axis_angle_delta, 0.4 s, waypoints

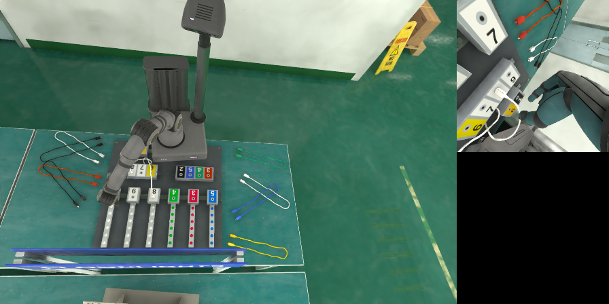R 264 -235 141, -55 60 -58, -60 -77 -23, 11, tips 12 23 104, 12 57 105, 5 37 62. Base. Camera 794 22 1366, -44 20 -88, 14 98 15

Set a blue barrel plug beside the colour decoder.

position: 1.1 2.4 -0.1; rotation: 0.66 0.06 0.75 27.7; gripper: 1.1; thumb: 0.0 0.0 0.0; index: 0.0 0.0 0.0; middle: 0.0 0.0 0.1
base: 0.0 0.0 0.0
